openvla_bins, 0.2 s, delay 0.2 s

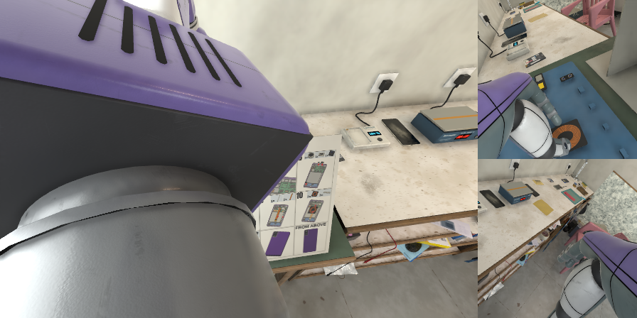R 291 73 110, 0 65 76, 94 -26 22, 96, tips 15 -12 123, 21 106 124, 4 106 125, -13 107 122. L 5 -10 640, 5 82 57, -99 11 -7, 11, tips 15 -28 124, 15 -65 125, 7 -43 71, -10 -41 63. Base. Head 70 50. Camera 1385, 0 -65 -76

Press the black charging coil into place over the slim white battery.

128 128 128 128 128 128 255 128 128 128 128 128 128 128 128 128 128 128 128 128 129 129 128 128 128 55 128 128 128 128 128 128 128 128 129 128 128 128 128 128 128 128 128
